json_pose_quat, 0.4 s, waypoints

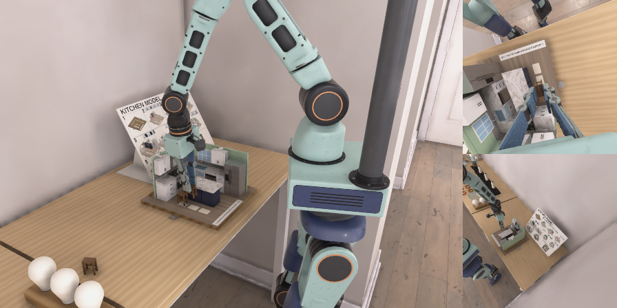R 394 -48 113, -6 -16 -99, 36 92 -17, 19. Base. Camera 125 918 662, 13 -90 -41, -99 -15 1
{"arm": {"position": [0.394, -0.048, 0.113], "rotation": [0.017, -0.186, -0.979, 0.084], "gripper": 0.019}, "base": [0.000, 0.000, 0.000]}

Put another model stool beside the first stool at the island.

{"arm": {"position": [0.393, -0.048, 0.083], "rotation": [0.014, -0.181, -0.980, 0.085], "gripper": 0.011}}
